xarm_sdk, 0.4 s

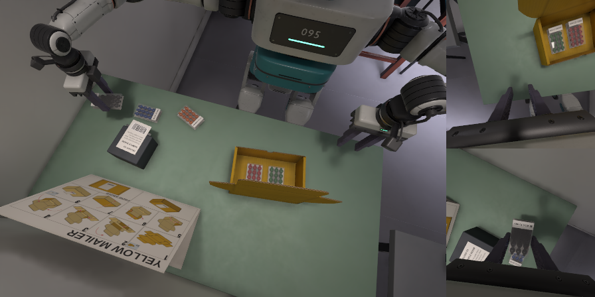R 397 -598 854, 0 -1 -100, -96 -27 0, 55. L 339 220 892, 0 0 -100, 0 -100 0, 42. Base. Camera 676 -82 1501, -33 -10 -94, -29 96 0
right.set_servo_cartesian([396.8, -598.1, 854.3, 179.8, -0.5, -74.2])
right.set_gripper_position(368)
left.set_servo_cartesian([339.2, 219.5, 892.4, -179.9, -0.1, 0.0])
left.set_gripper_position(281)
base.move(0.0, 0.0, 0.0)

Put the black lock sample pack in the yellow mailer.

right.set_servo_cartesian([412.7, -485.3, 880.8, 180.0, -0.1, -58.7])
right.set_gripper_position(348)
left.set_servo_cartesian([339.1, 219.6, 892.4, -180.0, -0.2, 0.0])
